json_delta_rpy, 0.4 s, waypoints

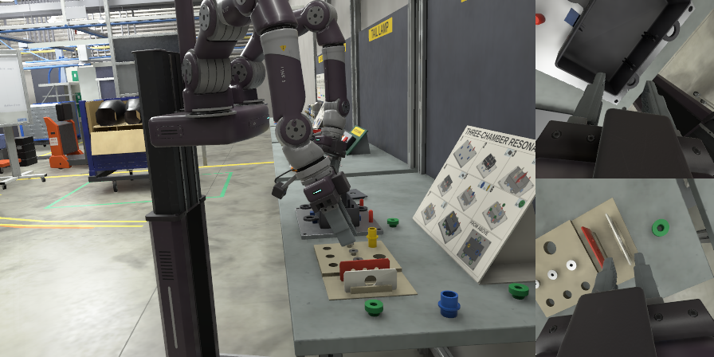R 406 -451 122, 42 -2 -91, -6 -100 -1, 26. L 319 53 122, -18 -32 -93, -70 -63 35, 50. Base. Camera 443 -1249 410, -22 95 -21, 98 21 -7

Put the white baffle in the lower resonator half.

{"right": {"position": {"x": 30.2, "y": 0.7, "z": -47.7}, "rotation": {"roll": 0.3, "pitch": -0.8, "yaw": 15.8}}, "left": {"position": {"x": 12.5, "y": 38.6, "z": 6.1}, "rotation": {"roll": 12.1, "pitch": 8.8, "yaw": 16.1}}, "base": {"forward": -0.1, "left": 0.0, "turn_left": 0.0}}
